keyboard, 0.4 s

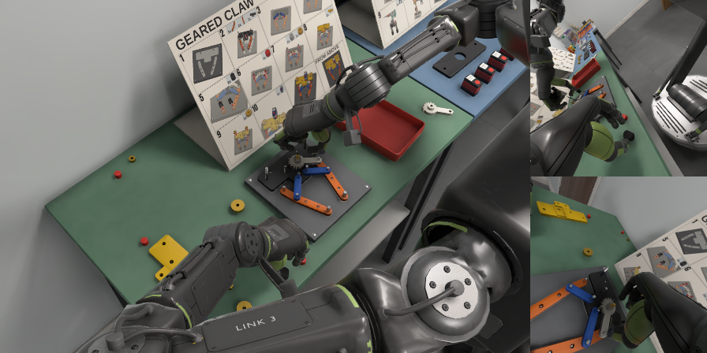R 77 860 659, 0 100 1, -99 -1 14, 12, tips 17 28 106, 17 66 108, 6 43 73, -10 41 63, -22 40 56. L 39 870 406, 1 100 -1, -71 0 -71, 25, tips 15 -26 125, 23 -67 125, 6 -67 125, -10 -40 66, -21 -39 60. Base. Camera 915, 0 82 57, 100 0 0

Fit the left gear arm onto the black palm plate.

R> d66 r19 w36 q3 ring 0 0 1 little 1 0 2 L> d1
